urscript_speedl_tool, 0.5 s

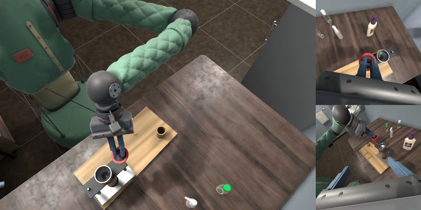R -395 513 115, 75 56 33, 29 17 -94, 110. L -118 620 162, 10 80 -59, -99 0 -16, 11. Camera 1614, 0 89 46, 100 0 0

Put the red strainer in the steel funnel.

speedl(in_tool([-0.001, -0.001, -0.001, 0.00, 0.00, 0.00]), a=5) # right
rq_move(0) # right
speedl(in_tool([0.054, 0.110, 0.051, -0.05, 0.00, 0.06]), a=5) # left
rq_move(237) # left
